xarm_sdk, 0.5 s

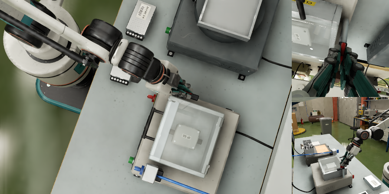R 573 -53 238, 58 0 -81, 0 100 0, 8. Camera 516 -219 1216, -5 11 -99, 94 33 -1
arm.set_servo_cartesian([573.2, -53.1, 238.0, -179.9, 35.8, -180.0])
arm.set_gripper_position(56)

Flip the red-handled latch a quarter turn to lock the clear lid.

arm.set_servo_cartesian([574.1, -50.3, 237.6, -179.7, 35.8, -198.5])
arm.set_gripper_position(3)
